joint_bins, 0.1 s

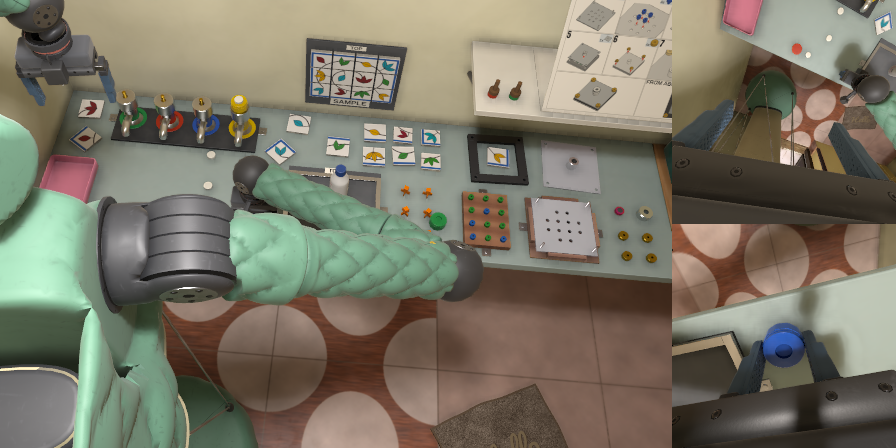R joints 8 60 -47 124 43 -81 63, 457 -326 835, 0 0 -100, 18 98 0, 43. L joints 164 -2 -140 135 -17 33 -126, 443 -37 1347, 0 0 -100, 0 -100 0, 110. Torso joints 897. Camera -303 -366 2200, 47 -10 -88, -11 -99 6

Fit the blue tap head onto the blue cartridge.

134 126 130 130 133 121 128 77 128 128 128 128 128 128 128 255 128
